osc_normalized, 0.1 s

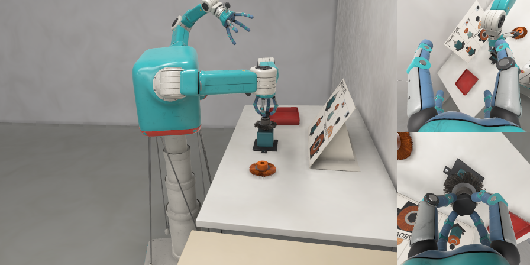R 418 37 168, -1 1 -100, 45 89 0, 39, tips 0 -26 122, 27 0 122, 0 27 122, -26 0 123. L 351 262 511, 66 -46 -59, -50 -86 11, 126, tips 0 73 123, 73 0 123, 0 -73 123, -73 0 123. Base. Camera 145 -1443 709, -2 92 -38, 100 -1 -8

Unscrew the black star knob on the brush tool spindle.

[0.001, 0.000, 0.004, 0.000, 0.000, -0.184, 0.30, 0.000, -0.007, 0.002, 0.008, 0.000, 0.001, 0.000, 0.019, 0.003, -0.007, 0.000, 0.001, 0.000, 0.000, 0.000, 0.000, 0.000, 0.000, -1.00, 0.000, 0.000, 0.000, 0.000, 0.000, 0.000, 0.000, 0.000, 0.000, 0.000, 0.000, 0.000, 0.000, 0.000, 0.000]
